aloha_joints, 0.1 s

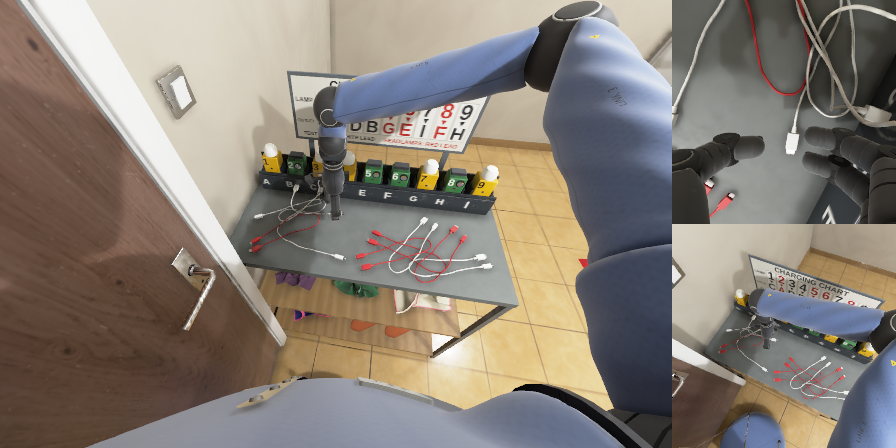R joints 98 16 -112 101 -69 4 164, 717 29 54, -1 1 -100, 99 16 -1, 40, tips 0 -32 159, 15 31 160, -15 31 160. Torso joints 698. Base. Camera 133 -1 707, 62 2 -79, 3 -100 0
[1.707, 0.286, -1.955, 1.756, -1.206, 0.072, 2.867, 0.26, 0.000, -0.032, 0.159, 0.015, 0.031, 0.160, -0.015, 0.031, 0.160, 0.698, 0.000, 0.000, 0.000]

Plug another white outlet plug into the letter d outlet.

[1.674, 0.282, -1.969, 1.736, -1.187, 0.037, 2.852, 0.27, 0.000, -0.032, 0.159, 0.015, 0.031, 0.160, -0.015, 0.032, 0.160, 0.698, 0.000, 0.000, 0.000]
